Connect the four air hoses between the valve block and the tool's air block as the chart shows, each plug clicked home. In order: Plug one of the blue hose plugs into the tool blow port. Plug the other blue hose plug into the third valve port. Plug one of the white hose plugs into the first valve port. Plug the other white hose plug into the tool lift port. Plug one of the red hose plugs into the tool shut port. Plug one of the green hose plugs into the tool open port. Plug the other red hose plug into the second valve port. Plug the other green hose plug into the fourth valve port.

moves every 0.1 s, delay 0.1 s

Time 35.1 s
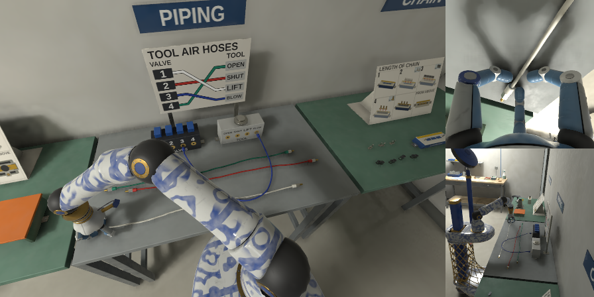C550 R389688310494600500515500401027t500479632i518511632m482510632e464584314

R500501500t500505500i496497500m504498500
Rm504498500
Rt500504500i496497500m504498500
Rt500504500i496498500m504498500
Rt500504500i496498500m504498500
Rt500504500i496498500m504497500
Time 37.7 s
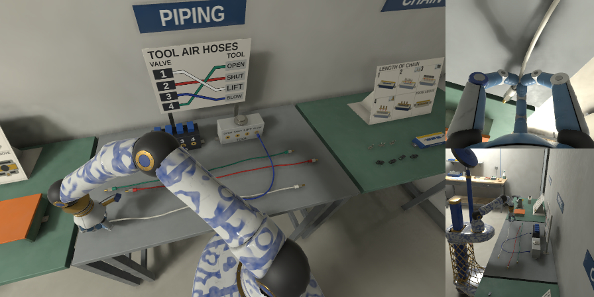C550 R393680314494600500509501400002t500490633i508506632m497506631e468578316

R531493540499526500500
R529497538500527499500
R527499536500528499500
R525500535500528500500
R525500534500527500500
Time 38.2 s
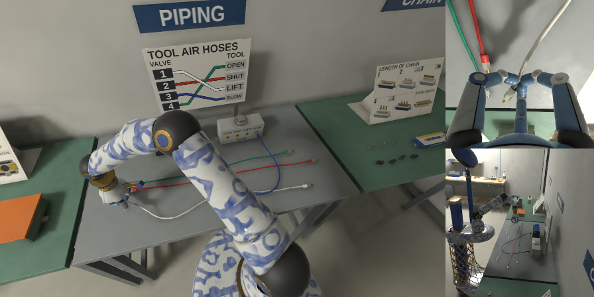C550 R408677334495600502463500407002t500490633i508505632m497506631e479570321

R526500533500527499500
R525499534500528499500
R526499534500527500500
R527500536500527500500
R528500538500526500500
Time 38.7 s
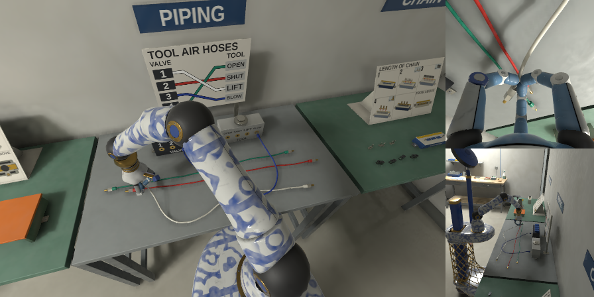C550 R421677352497600504422500437002t500490633i508505632m497506631e485567325

R526501539500523500500
R523501536500520500500
R515502533500515500500
R508503528500509500500
R502504521501504500500
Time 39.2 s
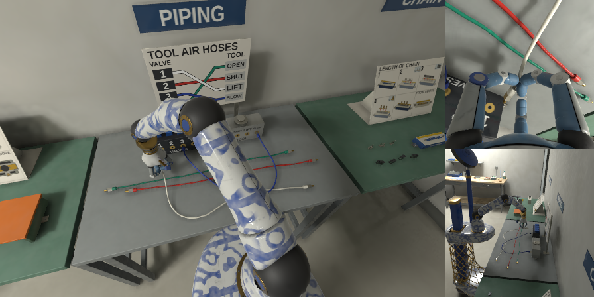C550 R433677372498600504404500473002t500490633i508505632m497506631e490570330

R499503514
R498501506
R500501502500500500500
R500500500
hold
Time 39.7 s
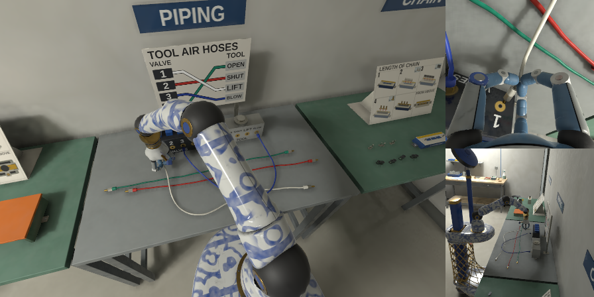C550 R433679378499600505403500476002t500490633i508505632m497506631e490574333

hold
R500499500
hold
R500498500
hold
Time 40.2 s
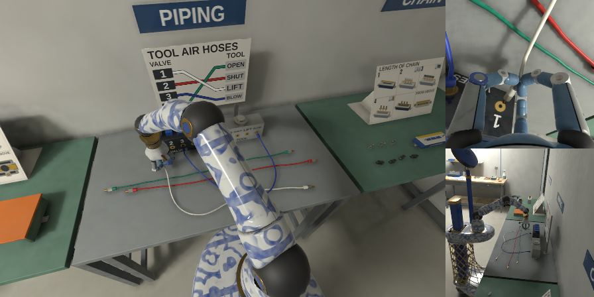C550 R433679378499600505403500476002t500490633i508505632m497506631e490574333

hold
R500500500
hold
R499501503
R498502507
R498503510
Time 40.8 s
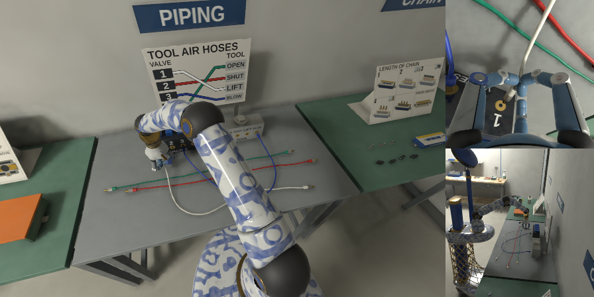C550 R433679379499600505403500476002t500490633i508505632m497506631e490574333

R498502509
R499500507
R499499505
R499500504
R499500503
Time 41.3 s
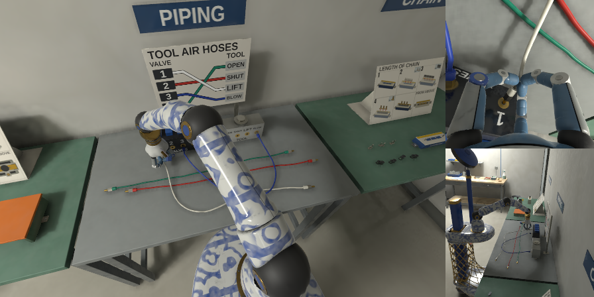C550 R432679383498600505403500476002t500490633i508505632m497506631e489578335

hold
R500499501
hold
hold
R499500501504500501500
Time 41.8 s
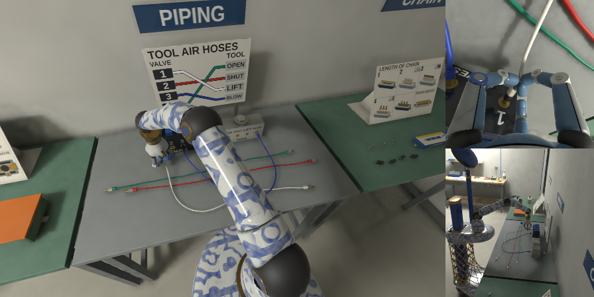C550 R432679384498600505403500476001t500490633i508505632m497506631e489579335

R499500503508500502500
R499499505511500503500
R499499507511500503500
R498500509511500503500
R497500510511500503500
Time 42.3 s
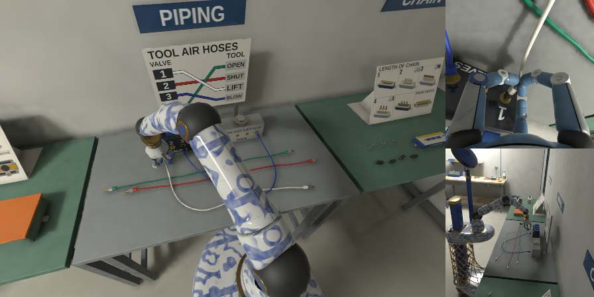C550 R431680386494598520403499476001t500490633i508505632m498506631e488574332

R498500510
R498499513503500500500
R498500514
R498499513
Ri479488481
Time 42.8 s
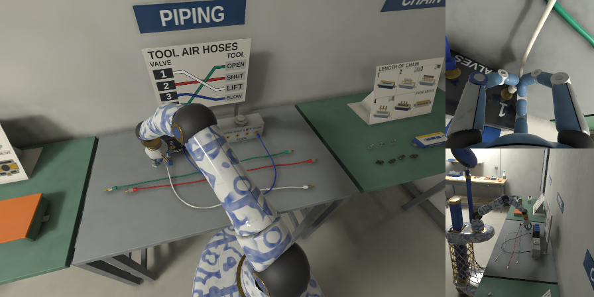C550 R430680389493596527403500476001t500490632i508505632m498506631e485572330

R499500511
hold
hold
R500501504
R502501498
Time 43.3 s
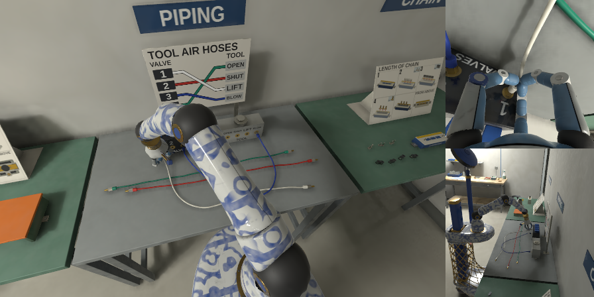C550 R430680390493596528403500476001t500490632i508505632m498506631e485573330

R502500496
R501500496
R501501497
hold
hold
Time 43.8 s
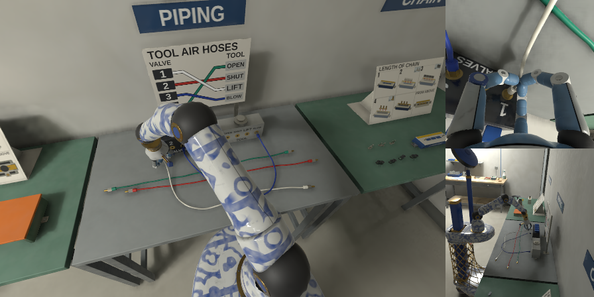C550 R431680387493596528403500476001t500490632i508505632m498506631e486571328

hold
R500500499t500515489i482489484m513489485
Rt500505494i492495492m503495493
Rt500493499i505503499m490503500
Rt500489500i510506501m485506502
R501500497t500489501i512507502m483506503
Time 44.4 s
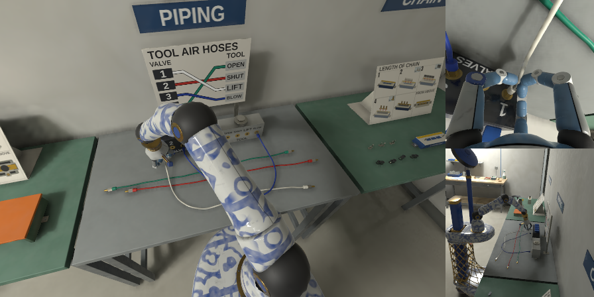C550 R431680387493596528403500476007t500486631i509506630m494507629e486571328

R501500495t500494501i508504502m488503503
R502499492i503501501m496500501
R502496491t500501500
R502488491i499500500
R505481492500501500500
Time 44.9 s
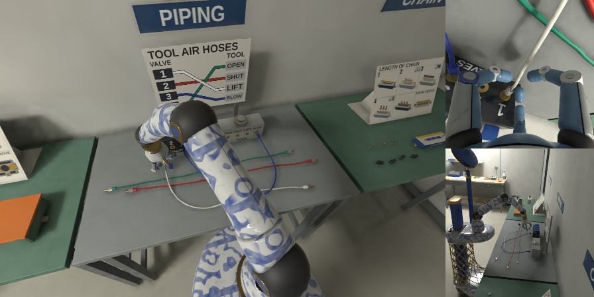C550 R432679384493596528403500476028t500478633i519511633m481511633e486568326

R517476490499504500500
R532476487499507500500
R546483486498511500500
R555493487497515500500
R560499489497518499500
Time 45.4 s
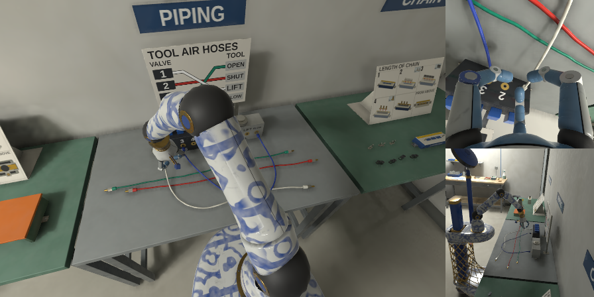C550 R447668378496596527401499489027t500479633i518511633m481511633e493556320

R561501489497519499500
R561501489496521500500
R561501490496523500500
R560501490496524500500
R561502489496525500500
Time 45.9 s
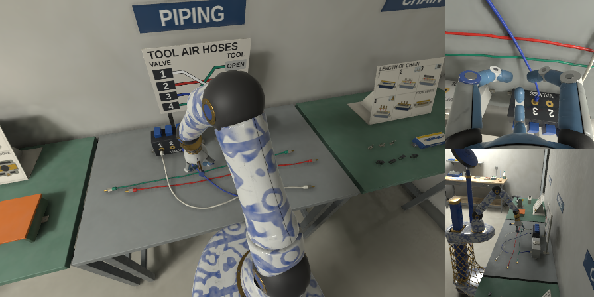C550 R479669372505597522403499526027t500479633i518511633m481511633e504546314

R561501489496525501500
R560501489496525501500
R560501489496526502500
R560502489496526502500
R560501490497525502500
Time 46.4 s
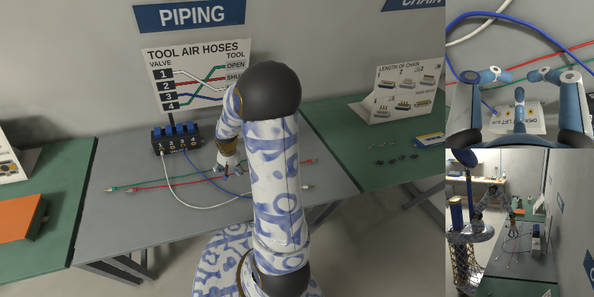C550 R511669365509599512426499567027t500479633i518511633m481511633e516542312

R560501489497525502500
R560501489498524502500
R560501489498522502500
R560502489498521502500
R560505489499520502500
